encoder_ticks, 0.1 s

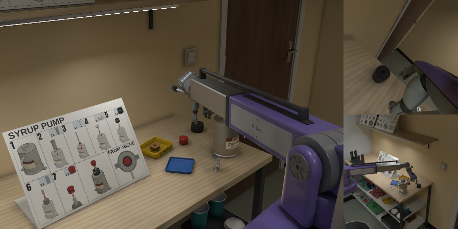R joints 22 86 258 -35 -71 71, 753 -391 91, 0 0 -100, 6 -100 0, 66, tips 15 7 122, 24 88 123, 6 88 123, -9 32 78, -18 32 70. Torso joints 707. Base. Camera -157 641 697, 67 -63 -39, -69 -73 -1
2304,3023,258,1651,1239,2860,66,15,7,122,24,88,123,6,88,123,-9,32,78,-18,32,70,707,0,0,2048

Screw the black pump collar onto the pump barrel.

2305,3024,263,1653,1244,2851,66,15,7,122,24,88,123,6,88,123,-9,31,78,-18,33,71,707,0,0,2048
